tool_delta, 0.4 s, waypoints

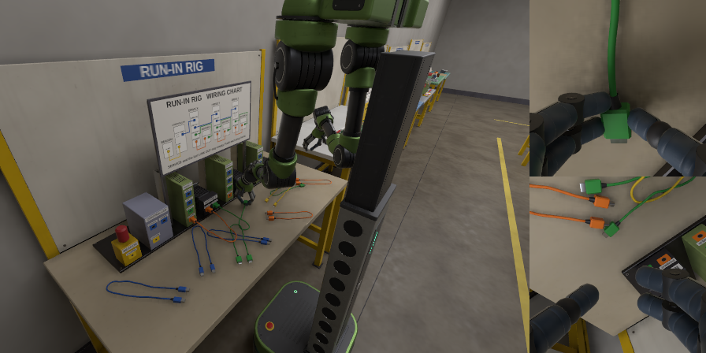R 286 596 1386, -37 91 18, -85 -26 -45, 28, tips 0 -23 146, 12 22 147, -12 22 147. L -66 816 1134, 3 99 12, -97 0 24, 13, tips 0 16 144, 12 -13 145, -12 -16 147. Base. Camera 843, 2 50 87, 100 -5 0

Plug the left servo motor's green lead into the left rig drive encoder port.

R501500499t500500500i500501500m500500500 L526485451499500491487t500486494i500509497m500515494 B500500500
